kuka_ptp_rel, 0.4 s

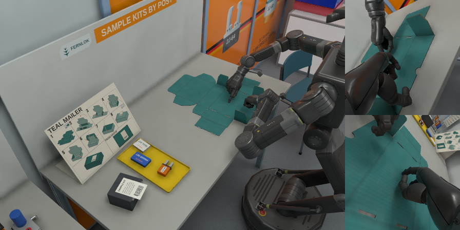R joints 79 33 -100 85 105 -38 -50, 491 -52 10, 14 3 -99, 4 100 4, 0, tips 33 78 94, 29 110 121, 5 40 64, -10 38 59, -22 37 55. L joints 42 38 -74 135 17 -78 50, 327 37 32, 12 -1 -99, -81 58 -10, 30, tips 16 -16 107, 16 -78 108, 6 -44 74, -10 -40 66, -21 -39 60. Torso joints 327. Base. Camera -64 1311 1125, 45 -60 -66, -81 -58 -2

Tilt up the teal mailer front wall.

R: SET_index({index_x 0.1, index_y -1.2, index_z 0.0})
L: PTP_REL {A1 -3.72, A2 -6.63, A3 -0.26, A4 -1.31, A5 -11.54, A6 -14.45, A7 9.64}
